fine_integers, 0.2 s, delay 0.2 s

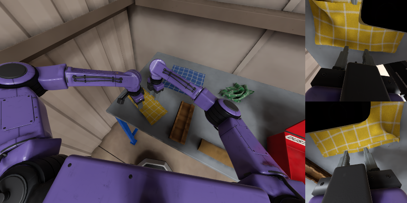R 534 64 50, -7 6 -100, 71 71 -1, 42. L 454 150 51, 3 -2 -100, -71 -71 -1, 42. Base. Head 9 56. Camera 120 11 600, 55 8 -83, 15 -99 0
53366,6407,4971,-11714,-28249,-408,4203,45398,15001,5133,28945,-12035,518,4240,0,0,0,1514,9783

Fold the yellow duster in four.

53586,6779,4807,-11050,-28542,-504,4203,44774,14873,4870,29135,-11374,588,4240,0,0,0,1512,9763
